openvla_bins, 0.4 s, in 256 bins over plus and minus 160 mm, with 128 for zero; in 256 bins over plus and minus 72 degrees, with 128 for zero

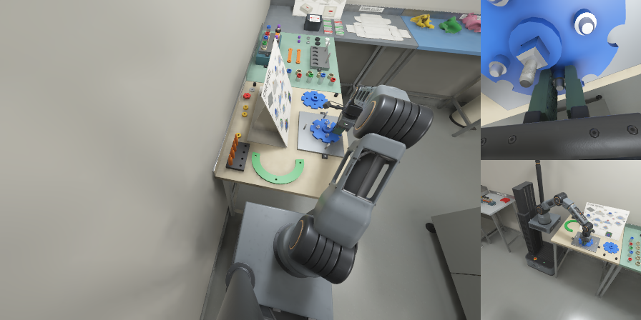R 457 -141 770, 1 50 87, 48 -76 43, 13. Base. Head 12 60. Camera 641, 0 -50 -87

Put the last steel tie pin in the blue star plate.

128 128 128 128 128 128 78 128 128 128 128 128
